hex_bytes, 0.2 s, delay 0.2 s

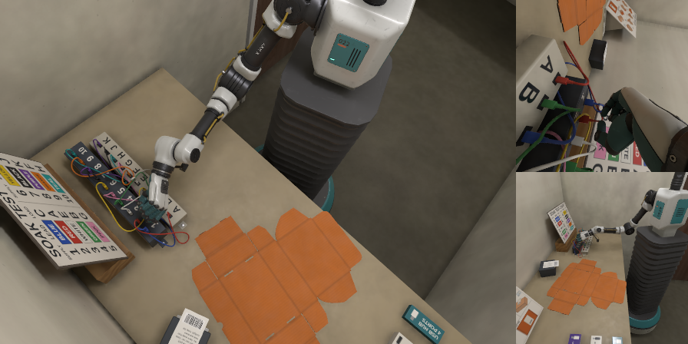R -242 1103 325, -72 47 -50, 51 -12 -85, 1, tips 17 36 106, 18 59 108, 6 43 75, -10 40 66, -22 39 59. Base. Camera 2041, 10 91 40, 99 -11 0

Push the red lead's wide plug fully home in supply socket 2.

825804882800800800FED800800800800800800800800800800800800800800800800800800
